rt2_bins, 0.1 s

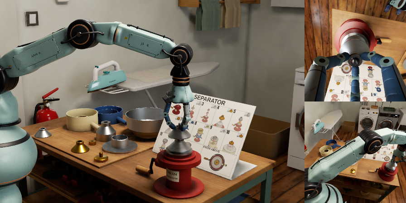R 384 -550 241, 0 1 -100, 34 94 1, 29, tips 0 -23 146, 19 11 147, -19 11 147. Base. Camera -715 -1511 721, 68 68 -26, 71 -71 0

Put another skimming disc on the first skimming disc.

0 128 128 118 128 128 128 230 128 128 128 128 128 128 128 128 128 128 128 128
